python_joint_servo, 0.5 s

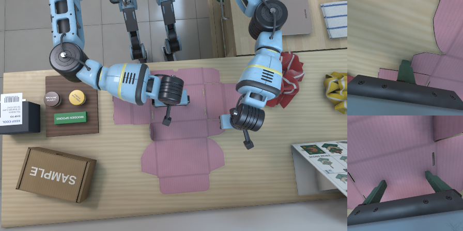R joints 124 8 -91 76 -87 91 -105, 549 1 15, 2 0 -100, -13 -99 0, 104. L joints 126 20 -97 51 -82 89 -157, 670 207 12, 0 -1 -100, -13 -99 1, 0. Torso joints 363. Base. Camera 694 -34 860, -12 4 -99, 21 98 2
right.servo_j([2.165, 0.147, -1.584, 1.330, -1.519, 1.580, -1.827])
right.gripper.move(0.104)
left.servo_j([2.191, 0.354, -1.696, 0.893, -1.434, 1.551, -2.742])
left.gripper.move(0.000)
torso.move(0.363)
base.move(0.000, 0.000, 0.000)

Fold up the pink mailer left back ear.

right.servo_j([2.135, 0.147, -1.604, 1.327, -1.535, 1.555, -1.829])
left.servo_j([2.225, 0.303, -1.707, 0.823, -1.380, 1.583, -2.776])
